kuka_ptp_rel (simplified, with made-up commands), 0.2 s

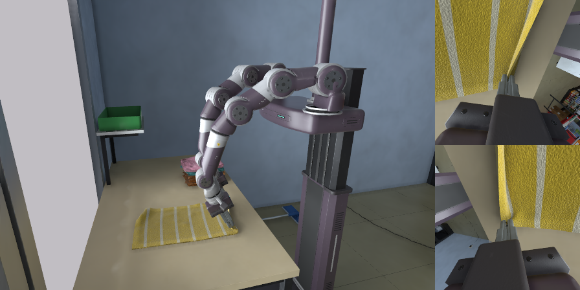R joints -15 91 18 61 12 35 -83, 325 -91 30, -44 1 -90, 90 -7 -44, 3. L joints -12 94 18 50 5 44 -86, 368 109 32, -43 4 -90, -90 7 43, 3. Torso joints 960. Base. Camera 665 966 639, -26 -92 -30, -96 28 0

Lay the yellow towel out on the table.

R: PTP_REL {A1 0.01, A2 0.03, A3 -0.03, A4 -0.04, A5 -0.02, A6 0.05, A7 0.01}
R: GRIP(0.7)
L: PTP_REL {A1 -0.01, A2 0.25, A3 -0.21, A4 -0.28, A5 -0.01, A6 0.39, A7 0.05}
L: GRIP(1.4)
